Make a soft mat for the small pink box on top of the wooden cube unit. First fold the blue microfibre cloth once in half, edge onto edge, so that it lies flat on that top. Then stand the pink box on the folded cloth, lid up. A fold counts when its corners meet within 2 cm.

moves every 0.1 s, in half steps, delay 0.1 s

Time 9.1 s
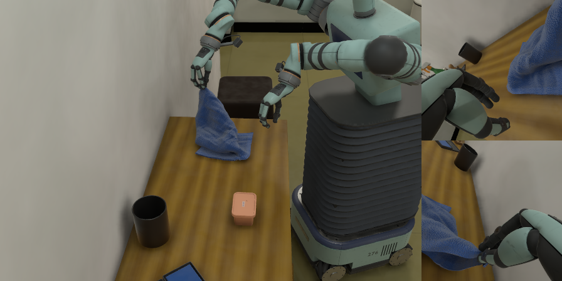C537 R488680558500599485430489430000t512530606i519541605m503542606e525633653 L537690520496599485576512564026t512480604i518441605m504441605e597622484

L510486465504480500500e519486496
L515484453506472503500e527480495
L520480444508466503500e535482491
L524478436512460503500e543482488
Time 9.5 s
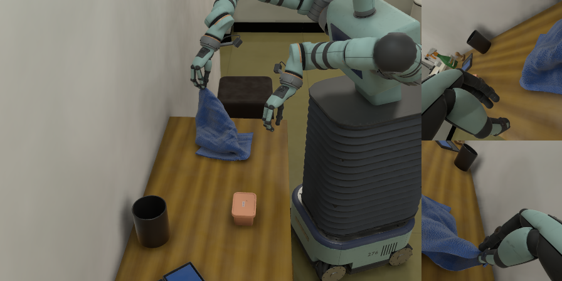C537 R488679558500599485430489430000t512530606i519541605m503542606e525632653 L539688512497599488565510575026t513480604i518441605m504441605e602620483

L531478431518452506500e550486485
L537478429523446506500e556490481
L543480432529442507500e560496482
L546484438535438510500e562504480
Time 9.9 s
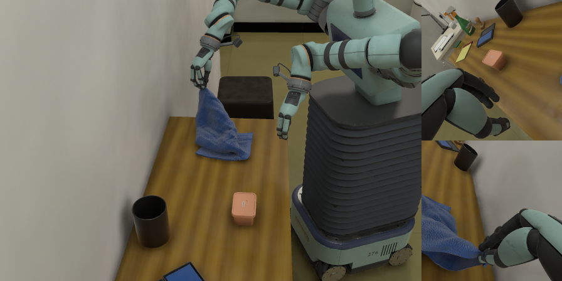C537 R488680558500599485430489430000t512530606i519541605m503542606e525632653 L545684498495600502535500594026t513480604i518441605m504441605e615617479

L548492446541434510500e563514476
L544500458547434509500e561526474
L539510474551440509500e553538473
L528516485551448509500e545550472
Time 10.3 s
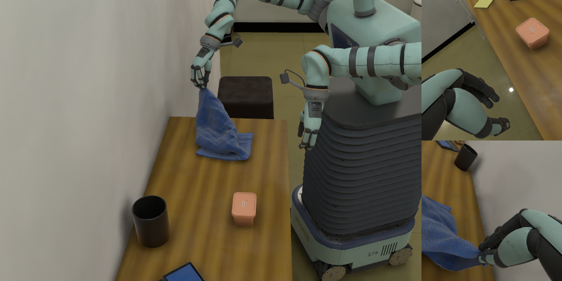C537 R488680558500599485430489430000t512530606i519541605m503542606e525633653 L555683487481594528488469595026t513480604i518441605m504441605e630621472

L517522494546462507500e531554475
L506530503534478503500e513556475
L497536512524494504500e500560478
L486540523514508505500e484564478
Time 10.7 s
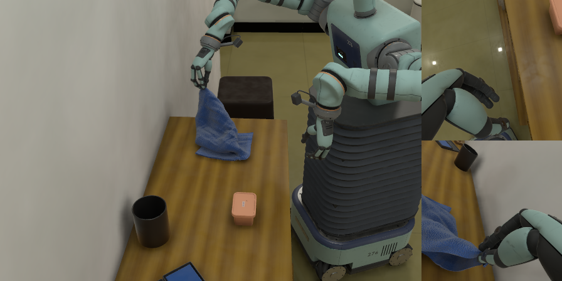C537 R488680558500599485430489430000t512530606i519541605m503542606e525633653 L557688485464579550466439571026t513480604i518441605m504441605e638635466

L478540538508520503500e464566480
L468540555504526502500e441570484
Re498504496 L459536570500532504500e427558491
L454528582496538504500e414540499
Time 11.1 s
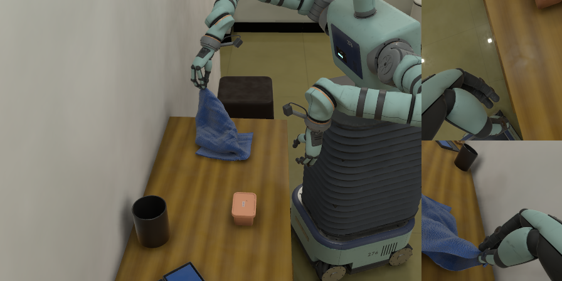C537 R488680558500599485430489430000t512530606i519541605m503542606e525633653 L551698493469573560476432570026t513480604i518441605m504441605e631649462

L457518590492540503500e407526507
L461512593488542503500e400514516
L465508589481544504500e401494524
L470500581475544506500e404476533
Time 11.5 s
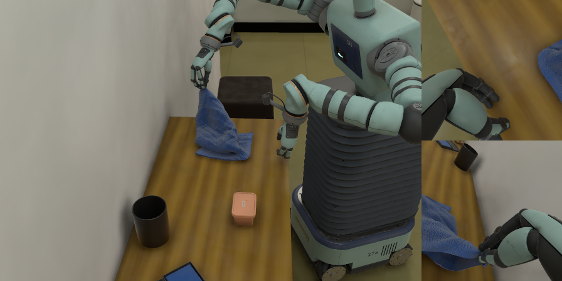C537 R488680558500599485430489430000t512530606i519541605m503542606e525633653 L542704512487577563500437577026t513480604i518441605m504441605e611654463

L479494574471542507500e412466537
L482492562469540507500e419456544
L483488551467536507500e427446551
L486486539465534509500e439442552
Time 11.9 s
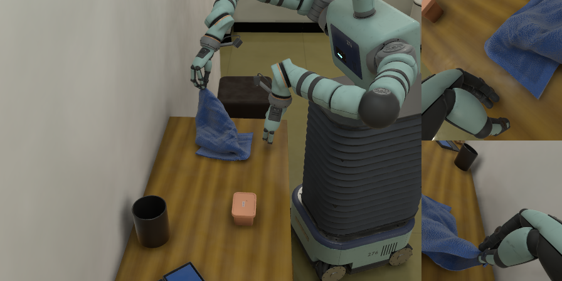C537 R488680558500599485430489430000t512530606i519541605m503542606e525632653 L536704528502588547530455584026t513480604i518441605m504441605e591647471

L489484525463530510500e451444551
L488480515463526510500e461440550
Re498504496 L489478507465522509500e471442549
L490476501469520509500e479448546
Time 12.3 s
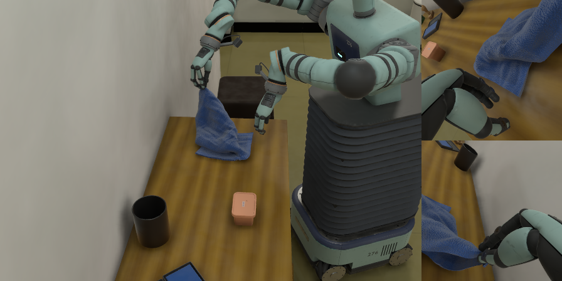C537 R488680558500599485430489430000t512530606i519541605m503542606e525632653 L533702533504598519552482584026t513480604i518441605m504441605e580633483

L490474497471516507500e486454539
L493476493475512508500e490460537
L495480493479508506500e493470527
L496482496483506504500e494480523
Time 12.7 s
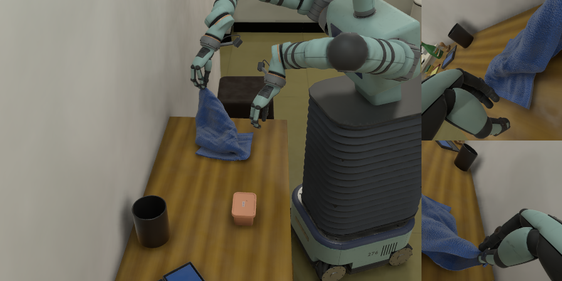C537 R488680558500599485430489430000t512530606i519541605m503542606e525632653 L530697531499600497563503578026t513480604i518441605m504441605e577621492

L496486496490504503500e496486516
L500492498494502501500
hold
hold
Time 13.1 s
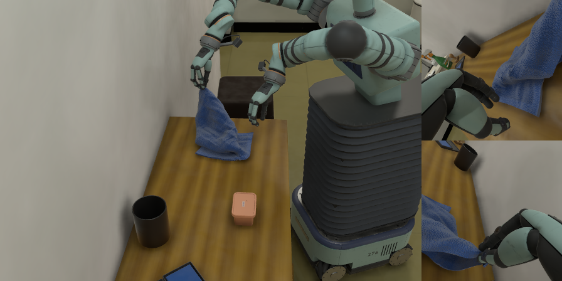C537 R488680558500599485430489430000t512530606i519541605m503542606e525632653 L529695530497599488565512575026t513480604i518441605m504441605e577617496

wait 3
L504496500
L504494502
hold
hold
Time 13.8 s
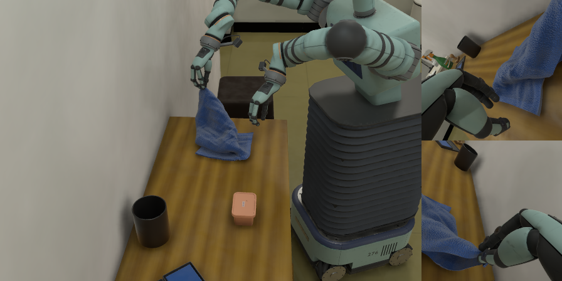C537 R488680558500599485430489430000t512530606i519541605m503542606e525632653 L530694530497599488565512575026t513480604i518441605m504441605e577617496

L496502502500492500500
L489510505500482500500
L483516508500474500500
L481518510500468500500
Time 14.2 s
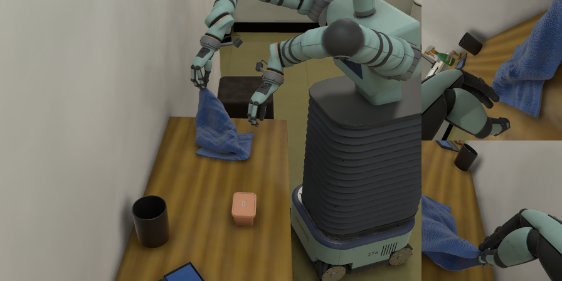C537 R488680558500599485430489430000t512530606i519541605m503542606e525632653 L528696530498599487560511579026t513480604i518441605m504441605e574617498

L479520510500466500500e467490573
L479522510498466500500e471478588
L483526508498472500500e474492576
L489532505500480500500e476508558
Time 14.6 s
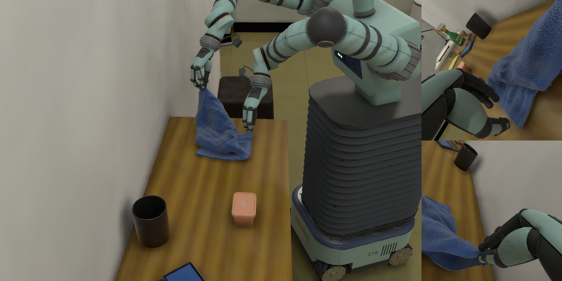C537 R488680558500599485430489430000t512530606i519541605m503542606e525632653 L523701532502599487538512592026t513480604i518441605m504441605e567615513

L496534502e480514540
L500528500e486514523
L502516498e491512509
hold
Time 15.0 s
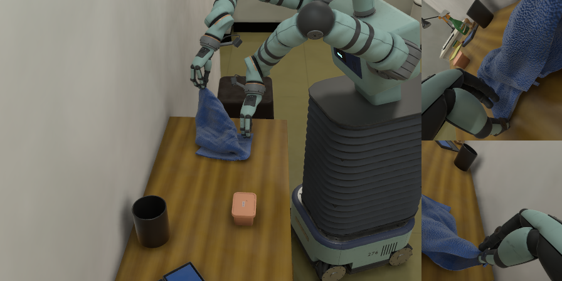C537 R488680558500599485430489430000t512530606i519541605m503542606e525632653 L522709533503599487529512595026t513480604i518441605m504441605e564616523

hold
hold
L504498500
L504500500
L502502500
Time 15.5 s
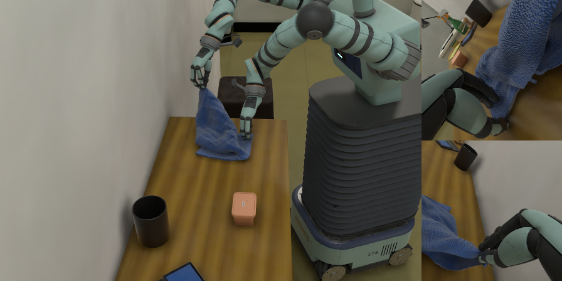C537 R488680558500599485430489430000t512530606i519541605m503542606e525632653 L522710533503599487529512595026t513480604i518441605m504441605e564616523

hold
L502502498
hold
L502504498t500495500i500504500m500505500
hold
Li500504500m500505500
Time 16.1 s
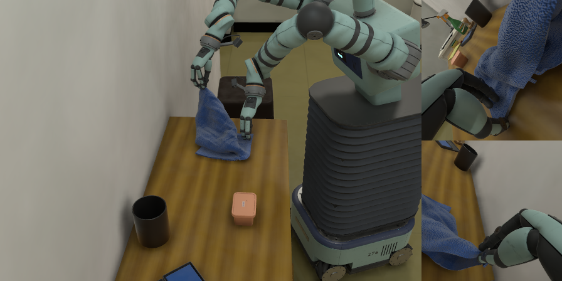C537 R488680558500599485430489430000t512530606i519541605m503542606e525632653 L522710533503599487530511595024t512479604i518442605m504442605e563616523

Lt500495500i500505500m500505500
Lm500505500
Lt501496500i500505500m500505500
Lt501495500i500505500m500505500
